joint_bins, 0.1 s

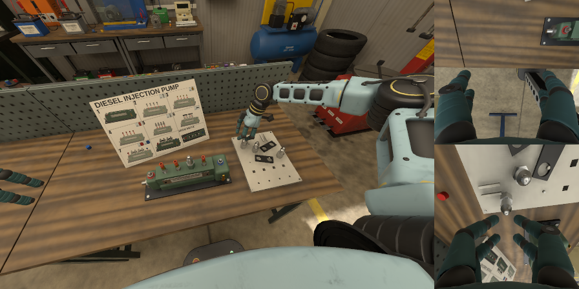R joints 104 47 -121 87 113 -60 -142, 532 -224 110, 3 25 -97, -99 14 0, 23, tips 18 -20 131, 19 19 131, -19 19 131, -19 -19 131. L joints 119 97 -90 124 -75 116 -59, 315 398 306, 0 0 -100, 0 -100 0, 112, tips 19 66 131, 19 -66 131, -19 -66 131, -19 66 131. Torso joints 782. Base. Head -13 52. Camera 127 -16 596, 60 -14 -78, -22 -98 0

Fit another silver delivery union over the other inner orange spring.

125 127 128 126 127 130 127 36 128 133 128 128 124 128 128 124 128 128 132 128 128 128 128 128 128 128 128 255 128 128 128 128 128 128 128 128 128 128 128 128 128 128 128 128 128 128
